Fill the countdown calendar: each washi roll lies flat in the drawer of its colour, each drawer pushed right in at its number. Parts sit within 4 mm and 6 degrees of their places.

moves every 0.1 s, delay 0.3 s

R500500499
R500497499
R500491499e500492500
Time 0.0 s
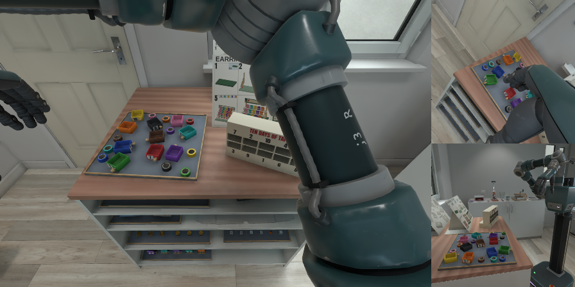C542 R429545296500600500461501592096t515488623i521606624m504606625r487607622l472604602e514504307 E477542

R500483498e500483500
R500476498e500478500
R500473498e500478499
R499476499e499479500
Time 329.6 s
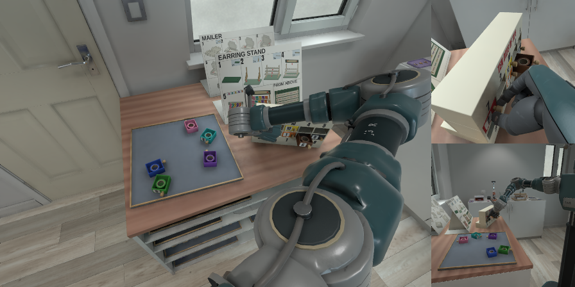C548 R549624380508577563599500488002t515534625i516558626m507544574r490540566l479539559e584551322 E450548

Rm500500497r500500497
Rm500500497r500500497l500500498
Rm500500497r500500497l500500498
hold
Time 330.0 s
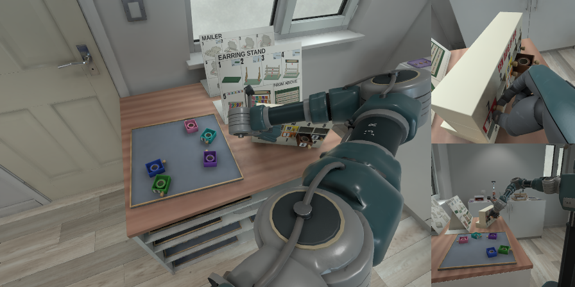C548 R549624380508577563599500488000t515536624i516556625m507544571r490540562l479539556e584551322 E450548

Rm500500497r500501497l500501498
hold
Rm500500497l500501498
hold
Rm500501498r499501499l500501499
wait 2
R499498498m500500499r500502499l500501500
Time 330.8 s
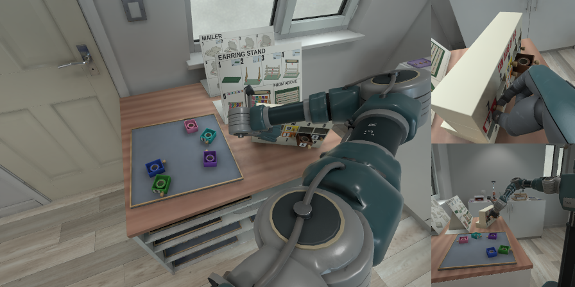C548 R549624380508577563599500488000t515536624i516556625m507545564r490541557l478541551e584551322 E450548

R499498496
R499499495
R499499493
R499499492
R499499492
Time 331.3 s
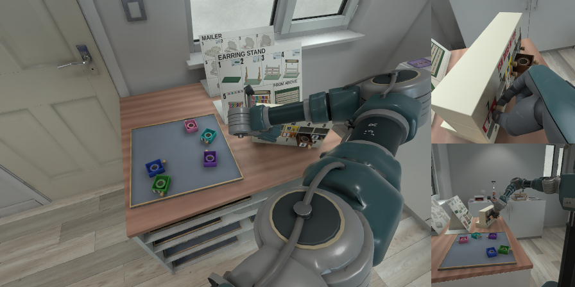C548 R549624380508577563599500488000t516536624i516556625m507545563r490543556l478542551e584551321 E450548

R500499493
R500499494
hold
R500499496
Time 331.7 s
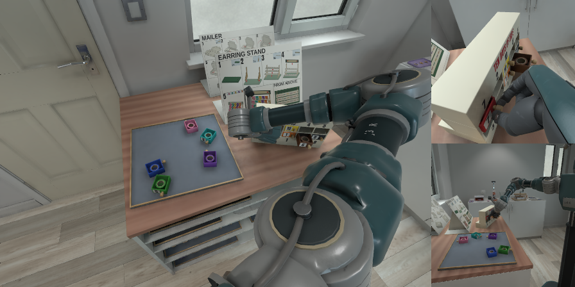C548 R548624378508577564599500488000t516536624i516556625m507545563r490543556l478542551e584551321 E450548

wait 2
R500499496
R500499495
R500499494
R500499493
R500499492
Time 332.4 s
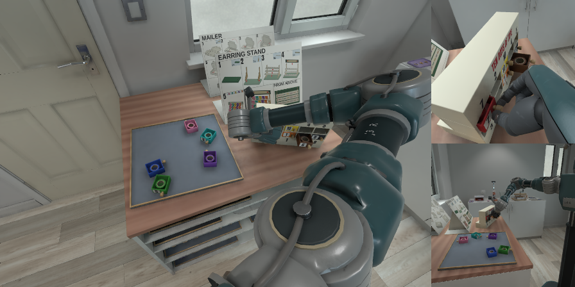C548 R548624377508577564599500488000t516536624i516556625m507545563r490543556l478542551e585551321 E450548

R500499491
R499499491
R499499491
R499500491
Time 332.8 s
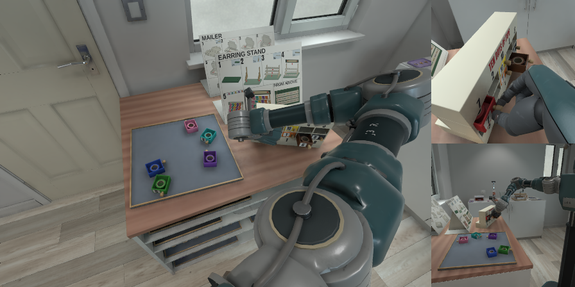C548 R548624376508577564599500488000t516536624i516556625m507545563r490543556l478542551e585550321 E450548

R500500491
R500499492
R500499492
R500499492
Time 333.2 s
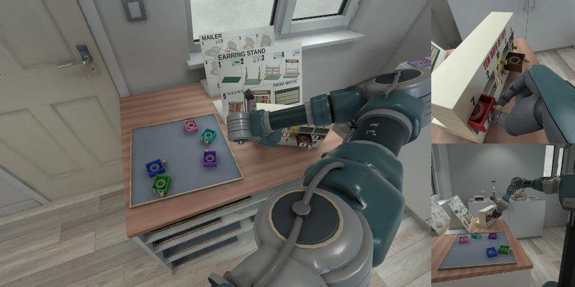C548 R548624373508577564599500488000t516536624i516556625m507545563r490543556l478542551e585550321 E450548

R500499491t501526488
R499499491
R499499491
R499499492
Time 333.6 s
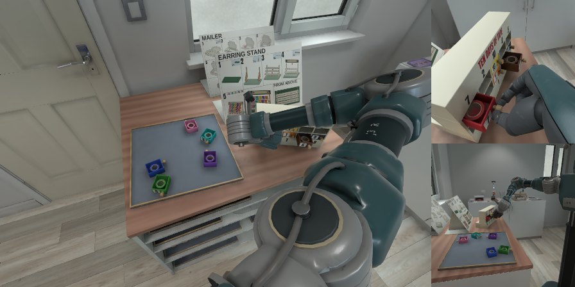C548 R548624371508577564599500488000t516536624i516556625m507545563r490543556l478542551e585550320 E450548

R500499492
R500500493
hold
R500499496
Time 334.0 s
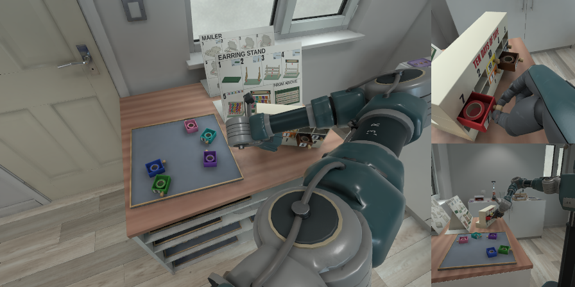C548 R547624369508577564599500488000t516536624i516556625m507545563r490543556l478542551e585550320 E450548

hold
hold
hold
Rt500513495i502486494
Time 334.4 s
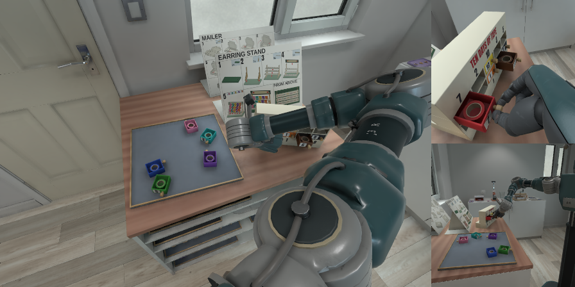C548 R547624368508577564599500488000t516536624i516556625m507545563r490543556l478542551e586550320 E450548

Rt501500500i500499500
Rt500499500i500501500
Rt500499500i500502500
Rt500499500i500502500
Rt500498500i500502500
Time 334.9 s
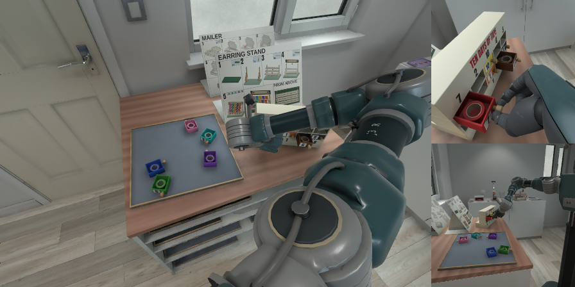C548 R547624368508577564599500488001t516535624i516557625m507545563r490543556l478542551e586550320 E450548

Rt499493500i499507500m500499504r500498504l501498502
Rt499494500r500499504l500499503
Rt499496500i499505500m500499508r500498507l501498505
Rt500499500l500499504
Rm499501504r500500503
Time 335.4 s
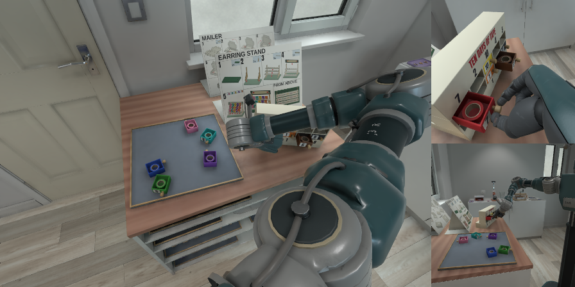C548 R547624368508577563599500488007t516531624i516561626m507544563r490542557l478542551e586550320 E450548

Rm499500502r500500502l500500502
R499498499m500500502r500500502
R499496498m500500502r500500502l501500502
R499492497m500500502r500500502
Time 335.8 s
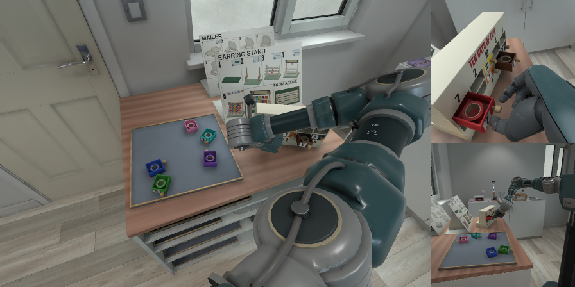C548 R547624368508577563599500488013t515527624i515566626m506544571r490541563l478540557e586550320 E450548

R500488495
R500485494
R500484494l500499501e506499493
R499485495e505500494
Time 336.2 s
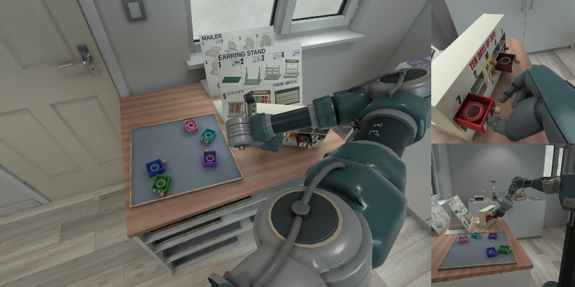C548 R547621367508577563599500488013t515527624i515566626m506543574r490541566l479540559e586549320 E450548

R499490497e504499496
R500494498e503498497
Re502500498
hold
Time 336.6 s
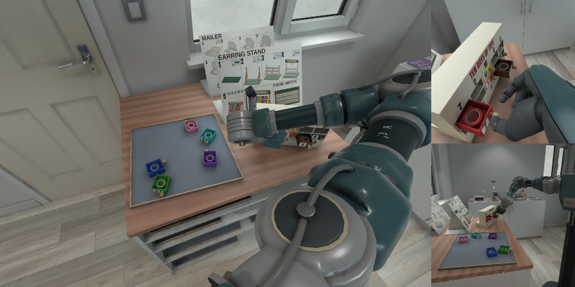C548 R547615366508577563599500488013t515527624i515566626m506543574r490541566l479539560e588549317 E450548

hold
hold
hold
R499500499
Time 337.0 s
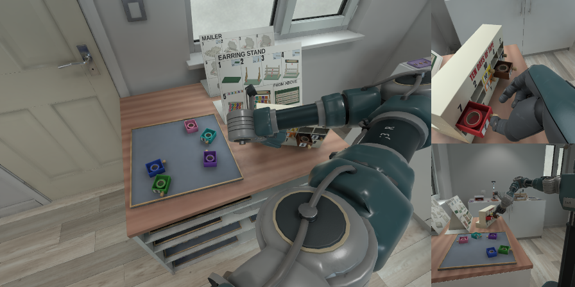C548 R547615366508577563599500488013t515527624i515566626m506543574r490541566l479539560e589549317 E450548

hold
R499500499
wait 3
Rt500499500i500502500m500500501
Rt499491502i500512502m499501512
Rt499477502i504525502m498515535
Rt500468500i507532499m499537546
Rt501471497i507525497m499557536
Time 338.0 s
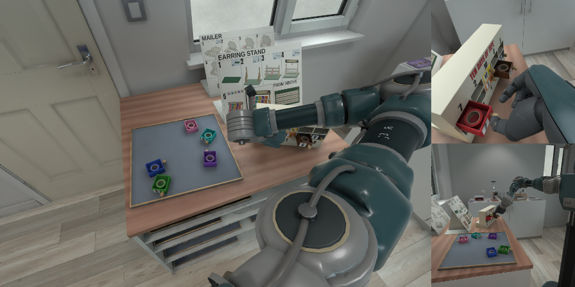C548 R547615366508577563599500488013t515527624i515567626m506543574r490541566l479539560e589549317 E450548

Ri505514497m502546516
Rm502527502
hold
Rm500504499
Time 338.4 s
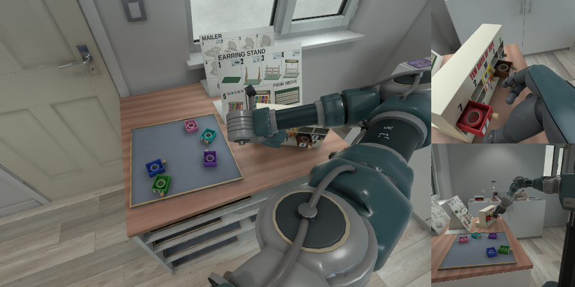C548 R547615366508577563599500488080t515495625i521601626m505579624r490541566l479539560e589549317 E450548

hold
Rt500508501i500494501m500497499
R500500499500500501500t500513501i500489501m500491500
R501500500499501501500t500515501i500486501m500488500
R501499502497501503500t500513500i500489500m500488500
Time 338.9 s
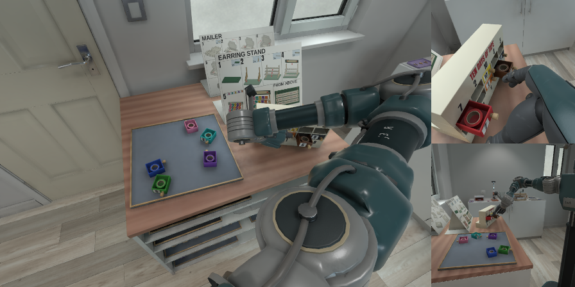C548 R547615366508577563599500488096t515488623i524606624m506606626r490541566l479539560e589549317 E450548

R501499503496501504500t499511500i500489500m500488500
R502499504496502504500i500497500m500488500
R503500504495502504500t500504500i500496500m500495500
R503500504495502505500t500501500i500501500m501500500
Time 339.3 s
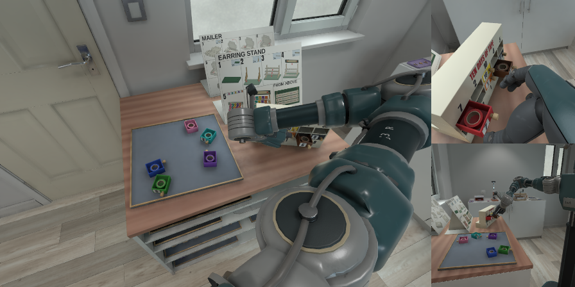C548 R547615366507578562599502487073t516504624i523590626m506594625r490541566l479539560e589548316 E450548

R503500504495502505500t501507500i500497500m500499500r500500499l500501499
R502499504495502504500t500501500m500497500
R502500504495502504500t500504500
R502500504496502505500t500497500i500498500l500500501
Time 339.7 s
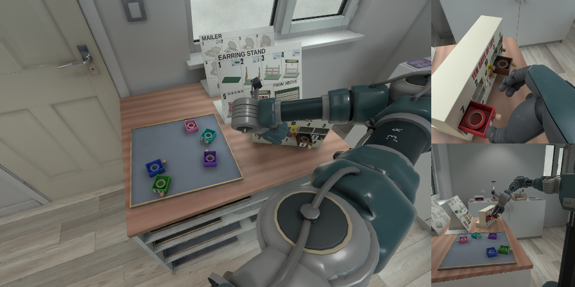C548 R548615368503583556598507484059t515511624i523585626m506585625r490541566l479539560e591548314 E450548

R502500504496502505500r500500501
R503499503495502504500t500497500
R503499504495501504500
R502500504496501504500
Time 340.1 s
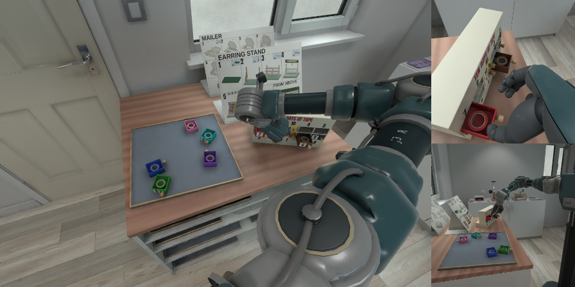C548 R549616370499587550597512481053t515515624i523582626m506582625r490541566l478539559e592548313 E450548

R502500503496502504500
R501500502497502503500
R501500501498501502500
hold
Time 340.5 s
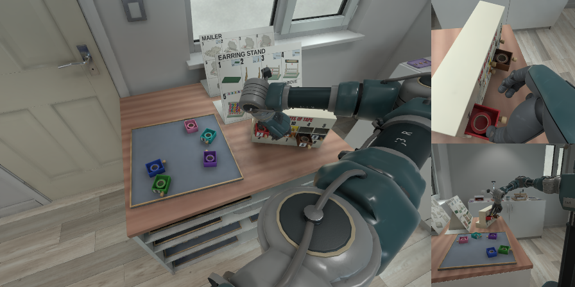C548 R550616372495590544596517477055t515512624i523582626m506582625r490540566l478539560e593547312 E450548

R500499499
hold
hold
R501505503
